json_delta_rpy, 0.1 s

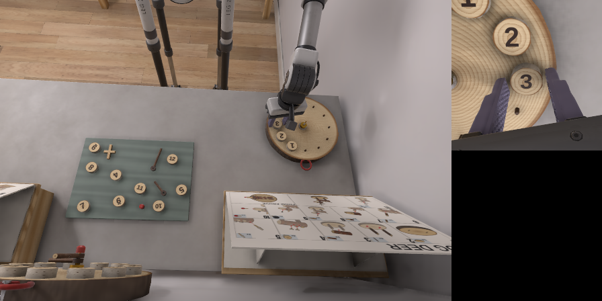R 572 304 831, 0 -1 -100, 14 -99 1, 41. Base. Camera 970 70 1558, -38 7 -92, 5 100 5

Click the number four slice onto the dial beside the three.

{"arm": {"position": {"x": 3.2, "y": -9.9, "z": 15.1}, "rotation": {"roll": 0.0, "pitch": 0.2, "yaw": -0.5}}}
